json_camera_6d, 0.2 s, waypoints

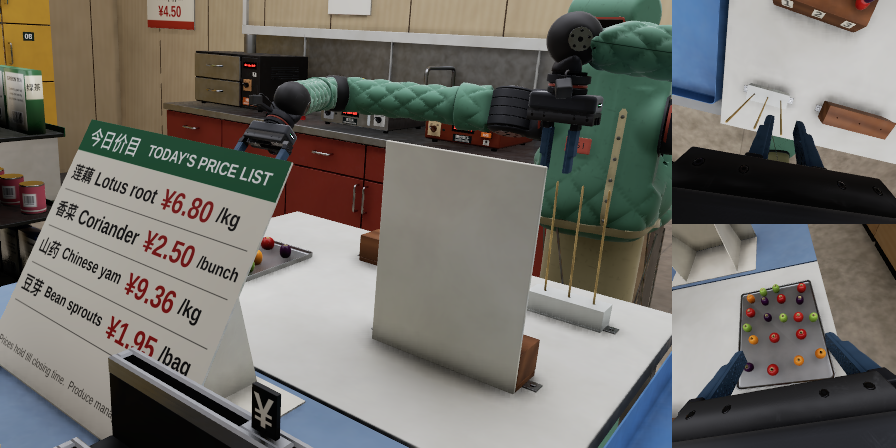R -192 -122 1452, -43 82 -37, -83 -19 52, 110. L 380 -103 1113, -6 96 27, -80 -20 56, 28. Base. Camera 476, 5 -96 -28
{"right": {"position": [-0.192, -0.122, 1.452], "rotation": [-0.357, -0.533, -0.767, -0.831, -0.195, 0.522], "gripper": 0.110}, "left": {"position": [0.380, -0.103, 1.113], "rotation": [-0.596, 0.183, -0.782, -0.801, -0.203, 0.563], "gripper": 0.028}, "base": [0.000, 0.000, 0.000]}

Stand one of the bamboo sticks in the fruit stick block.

{"right": {"position": [-0.193, -0.122, 1.452], "rotation": [-0.357, -0.533, -0.767, -0.830, -0.195, 0.522], "gripper": 0.110}, "left": {"position": [0.398, -0.103, 1.137], "rotation": [-0.618, 0.191, -0.763, -0.785, -0.212, 0.583], "gripper": 0.028}, "base": [0.000, 0.000, 0.001]}
